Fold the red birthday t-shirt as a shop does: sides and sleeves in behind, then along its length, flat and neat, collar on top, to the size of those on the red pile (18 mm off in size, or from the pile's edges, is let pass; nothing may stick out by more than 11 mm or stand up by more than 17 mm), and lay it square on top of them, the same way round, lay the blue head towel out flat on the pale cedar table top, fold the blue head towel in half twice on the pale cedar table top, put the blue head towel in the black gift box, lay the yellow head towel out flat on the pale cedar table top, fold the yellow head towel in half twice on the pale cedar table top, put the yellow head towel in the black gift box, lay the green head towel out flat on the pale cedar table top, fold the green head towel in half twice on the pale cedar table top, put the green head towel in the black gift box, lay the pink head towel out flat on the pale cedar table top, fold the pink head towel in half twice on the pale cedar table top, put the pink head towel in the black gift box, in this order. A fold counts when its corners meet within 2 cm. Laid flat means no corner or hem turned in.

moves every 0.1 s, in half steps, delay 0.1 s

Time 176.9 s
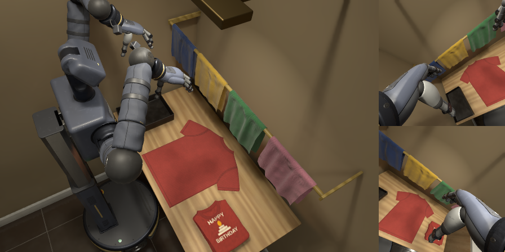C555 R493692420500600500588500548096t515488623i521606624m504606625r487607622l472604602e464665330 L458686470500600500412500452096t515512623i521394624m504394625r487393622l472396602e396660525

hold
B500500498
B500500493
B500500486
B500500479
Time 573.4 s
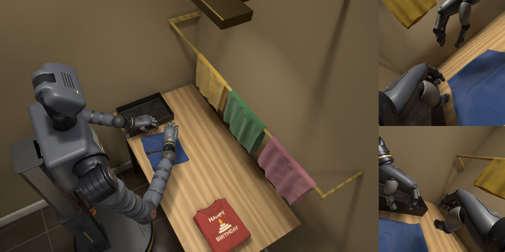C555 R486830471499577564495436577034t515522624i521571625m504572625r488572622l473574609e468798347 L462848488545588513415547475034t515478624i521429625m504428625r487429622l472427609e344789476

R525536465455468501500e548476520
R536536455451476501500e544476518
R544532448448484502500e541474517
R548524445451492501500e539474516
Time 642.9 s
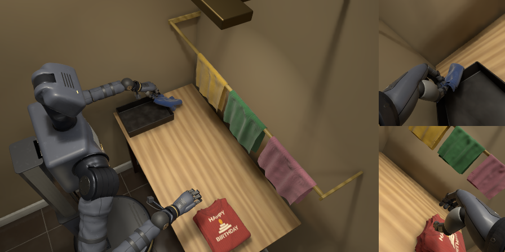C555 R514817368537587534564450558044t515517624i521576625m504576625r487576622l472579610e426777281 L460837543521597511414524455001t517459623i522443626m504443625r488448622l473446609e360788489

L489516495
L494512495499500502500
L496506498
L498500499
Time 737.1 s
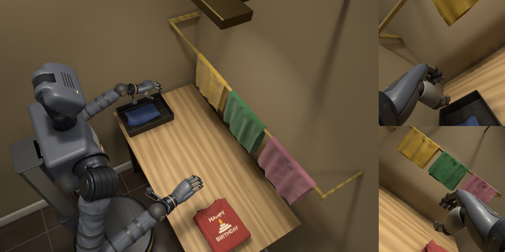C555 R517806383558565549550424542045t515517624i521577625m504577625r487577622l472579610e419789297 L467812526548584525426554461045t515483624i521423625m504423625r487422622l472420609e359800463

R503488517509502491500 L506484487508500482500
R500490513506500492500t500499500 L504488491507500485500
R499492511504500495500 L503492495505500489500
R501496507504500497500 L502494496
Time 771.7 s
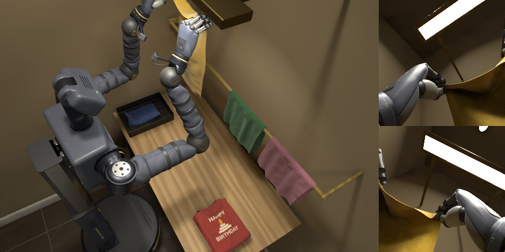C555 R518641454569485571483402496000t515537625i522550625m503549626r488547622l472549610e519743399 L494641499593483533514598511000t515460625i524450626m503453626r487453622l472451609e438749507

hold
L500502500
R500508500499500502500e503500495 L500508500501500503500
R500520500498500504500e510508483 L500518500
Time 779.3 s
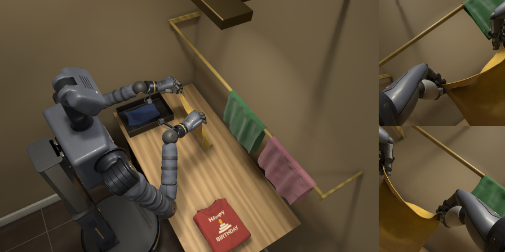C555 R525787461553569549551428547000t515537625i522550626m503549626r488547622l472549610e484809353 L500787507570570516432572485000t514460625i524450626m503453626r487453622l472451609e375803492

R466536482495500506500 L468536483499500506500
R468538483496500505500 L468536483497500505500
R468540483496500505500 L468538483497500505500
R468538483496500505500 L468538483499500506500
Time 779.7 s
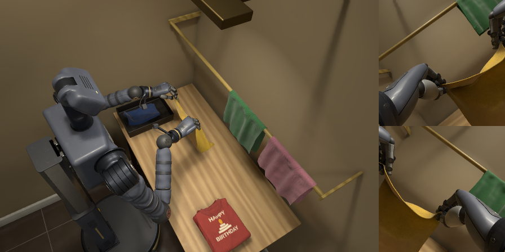C555 R519794458550572547553431549000t515537625i522550626m503549626r488547622l472549610e480811349 L494794503567572515430569484000t514460625i524450626m503453626r487453622l472451609e370804489

R468536483496500505500e476504476 L466538482498500508500
R468538483496500505500e478504476 L466538482498500508500
R468538483496500505500e475504477 L468538483499500506500
R466538482496500505500e473504478 L468538483499500506500
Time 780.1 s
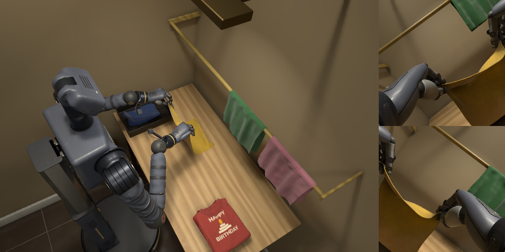C555 R512802454548575545555434551000t515537625i522550625m503549626r488547622l472549610e474812344 L487803500564576515426565483000t514460625i524450626m503453626r487453622l472451609e362804485

R466538482496500505500 L468538483497500505500
R466538484496500505500 L468538483497500505500
R467536485496500505500 L468536483499500506500
R468536483496500505500 L466536482499500506500
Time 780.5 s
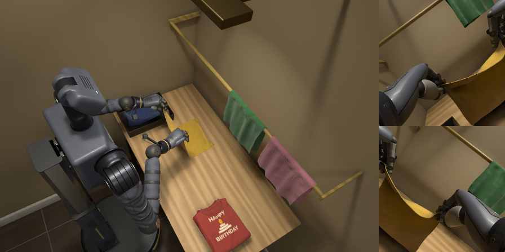C555 R503812450545579542558438553000t515537625i522550625m503549626r488547622l472549610e466813338 L479812496560579514423562482000t514459625i524450626m503453626r487453622l472451609e352803479

R466538482496500505500 L466538482499500506500
R466538482496500505500 L468538483499500506500
R468538483496500505500 L468538483499500506500
R468538483496500505500e481496480 L468538483497500505500
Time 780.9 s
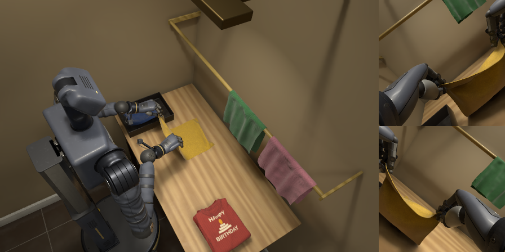C555 R497819446543581540560441555000t515537625i522550625m503549626r488547622l472549610e461813334 L473819492557581513421558482000t514459625i524450626m503453626r487453622l472451609e347803475

R466538482496500505500 L466538482497500505500
R466536484496500505500 L466536482499500506500
R467538485496500505500 L468536483499500506500
R468538483496500505500 L468538483499500506500
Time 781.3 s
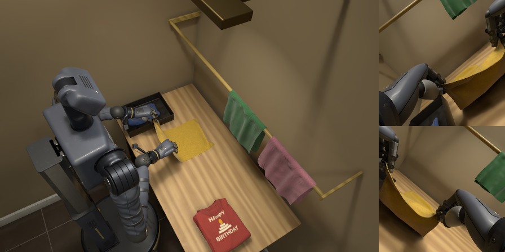C555 R490827443540584538561445557000t515537625i522550625m503549626r488547622l472549610e456812330 L466827488553584512419555481000t514459625i524450626m503453626r487453622l472451609e341801470

R468536483496500505500 L468538483499500506500
R466536482 L466536482497500505500
R466538482496500503500 L466536482497500505500
R466538482496500505500e485494484 L466538482499500506500
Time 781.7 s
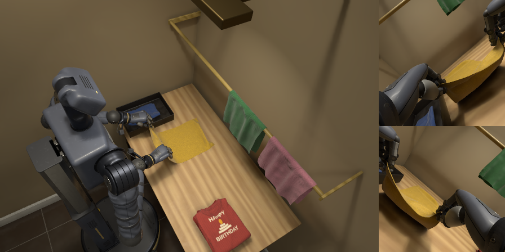C555 R482836438538586535563449558000t515537625i522550625m503549626r488547622l472549610e449811325 L458836484550586511416551481000t514459625i524450626m503452626r487453622l472451609e334798464

R466536484496500505500 L468538483499500506500
R466536482496500505500 L468536483
R466536482 L466536482500500504500
R466536482498500504500 L465536481500500504500
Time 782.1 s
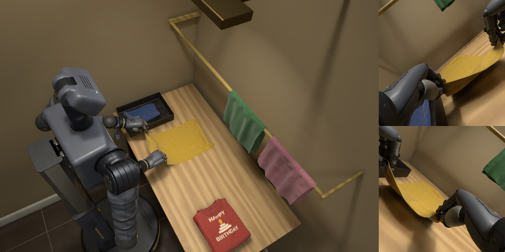C555 R475844434535588533565452560000t515537625i522550625m503549626r488547622l472549610e446810322 L450844480547588511414548481000t514459625i524450626m503452626r487453622l472451609e330796459

R466536482496500503500 L466536482498500504500
R466536482496500503500 L466536482498500504500
R469532486498500504500 L470532484498500504500
R475526488498500504500 L475526486498500504500
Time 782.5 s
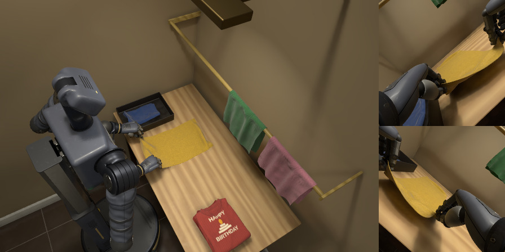C555 R468851431533589531565454560000t515537625i522550625m503549626r488547622l472549610e443809321 L444851477544589510413545480000t514459625i524450626m503452626r487453622l472451609e327794456

R481520489 L483520490
R488514492 L488514492
L493508497
R498502499
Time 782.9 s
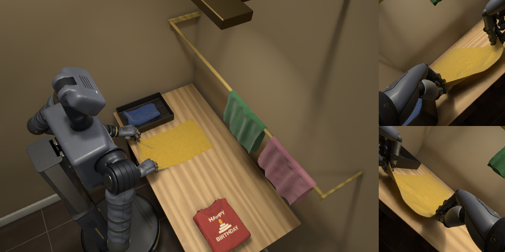C555 R464855429532590530566456561000t515537625i522550625m503549626r488547622l472549610e440808319 L440856474543590510412544480000t514459625i524450626m503452626r487453622l472451609e325793453

hold
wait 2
R498502499 L498500499
R496504498 L496502498
R493506497 L495506497502500501500
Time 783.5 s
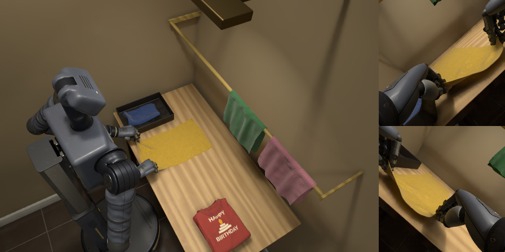C555 R463856428532590530566456561000t515537625i522550625m503549626r488547622l472549610e440808319 L439856474543590509412544480000t514459625i524450626m503452626r487453622l472451609e325792453

R491508496498500499500 L493510497
R489512495 L491512496
R490514493e504500500 L489512495
R490516493 L487514494
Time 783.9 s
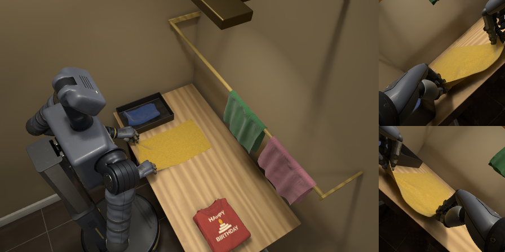C555 R462858428532590530566456561000t515537625i522550625m503549626r488547622l472549610e439808319 L438858474543590510412544480000t514459625i524450626m503452626r487453622l472451609e325792452

R490514493 L487516494
R489514495 L492514494
R491512496 L493510497
R495508497 L493508497
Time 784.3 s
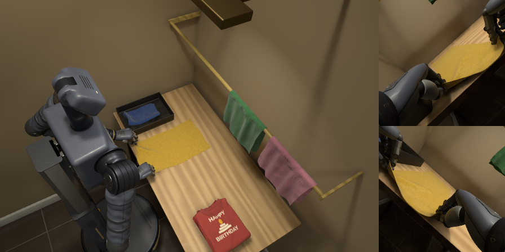C555 R459861426532590530566456561000t515537625i522550625m503549626r488547622l472549610e439808319 L435861472543590510412544480000t514459625i524450626m503452626r487453622l472451609e324792450

R496506498 L495506497
hold
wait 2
L502500501
R502498501 L504500502t502482493
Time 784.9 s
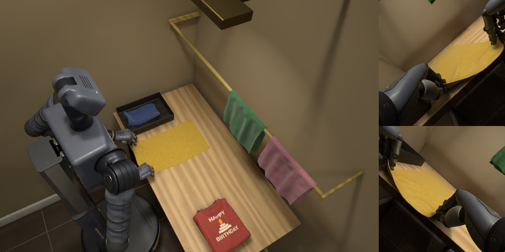C555 R459862426532590530566456561000t515537625i522550625m503549626r488547622l472549610e439808319 L434862472543590510412544480000t514459624i524450626m503452626r487453622l472451609e324792449

R504498502t501515495i498493497m501497498r500502500l500503500 L504498502t502487495i497508497m501502497r500497500l500497501
R505498503t500508498i499500499m501502499r500505500l499505500 L506498501t501495498i498502499m501498499r500495500l500495501
R505498504t500497499i499510500m501510499r500514501l500512500 L506498501t501506500i498490501m501489499r500490500l500490500
R505496504t500500499i500505500m501505499r500507500l500506500 L506496501t501501500i498497499m501495499r500495500l500495500
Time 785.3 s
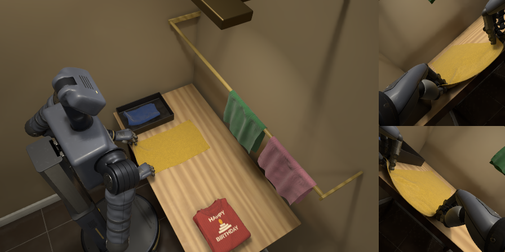C555 R459862426532590530566456561000t515538625i521551626m504551626r488549622l472551610e439808319 L435862472542590510412544480000t514459624i523449626m503451626r488451622l472449609e325792450

Rt500491500i499511499m500511499r500508499l501510500 L504496502t501510500i498489498m501488499r500492499l500491500
R504498502t500495501i500505500m500505500r500503499l501505500 L502496501t500504500i499496499m500496500r500496500l500495500
R502498501t500492500i500508500m500508500r500508500l500507500 L502498501497500501500t500509500i500491500m500491500r500491500l500491500
R500496500t500496500i500504500m500503500l500505500 L500498500t500504500i500496501m500497501
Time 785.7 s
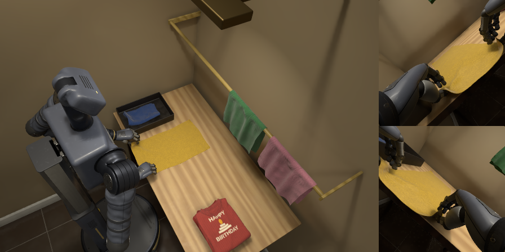C555 R460861427532590530566456561014t515532624i521562625m504562625r488560621l472563610e439808320 L436861472543590510412544480012t515466624i521439625m504439625r487441621l472438609e325792451

Rt500494500i500506500m500506500r500507500l500507500 L500498500500500500500t500508500i500493500m500493500r500491500l500492500
R498498499i500503500m500503500l500504500 L496498498t500504500i500497500m500497500r500496500l500496500
R497498496t500494500i500505500m500506500r500506500l500506500 L496496498t500507500i500494500m500494500r500494500l500494500
R495496496t500496500m500503500r500503500 L494496499t500503500i500497500m500497500r500497500l500497500
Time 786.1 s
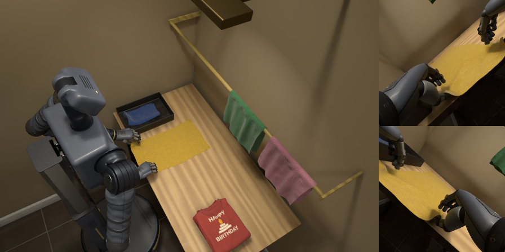C555 R460861427532590530566456561025t515527624i521567625m504567625r488567621l472569610e439808320 L436861472542590509412543480024t515473624i521433625m504433625r487433622l472431609e325792450

R494496495t500494500i500506500m500506500r500505500l500506500 L492496498t500506500i500494500m500494500r500494500l500494500
R494496495t500496500i500504500m500503500 L490498498t500504500i500497500m500496500l500497500
R490496489i500503500m500504500r500504500 L486498498t500504500i500496500m500496500r500496500l500496500
R485496484t500498500 L480496495
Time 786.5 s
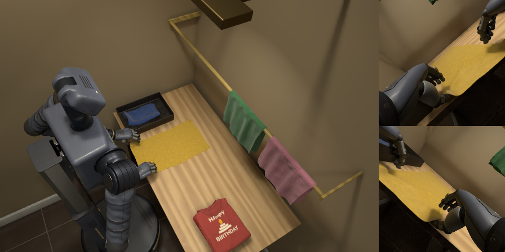C555 R459860426532590530566456561037t515521624i521573625m504573625r488573621l472575610e439807319 L434860472542590510412543480036t515478624i521428625m504428625r487427622l472425609e323791450

R483496485i500501500 L478494494
R484494486 L480492495
R491488491 L487488499
R497482496 L496482498
